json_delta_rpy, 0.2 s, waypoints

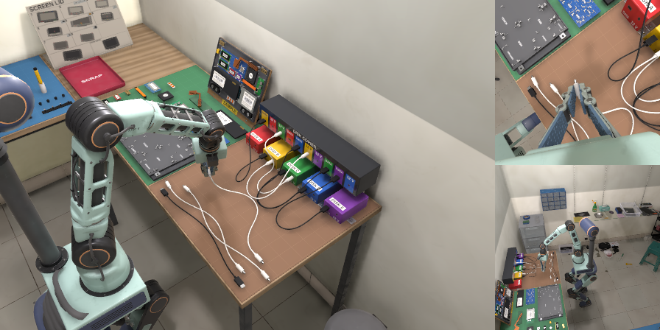R 455 124 97, 12 33 -94, 94 -35 0, 10. Base. Camera -32 -771 1082, 42 59 -69, 80 -59 -1

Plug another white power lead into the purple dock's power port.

{"arm": {"position": {"x": 18.9, "y": -47.4, "z": 7.1}, "rotation": {"roll": -0.5, "pitch": 0.1, "yaw": -7.5}, "grip": 0.00}}
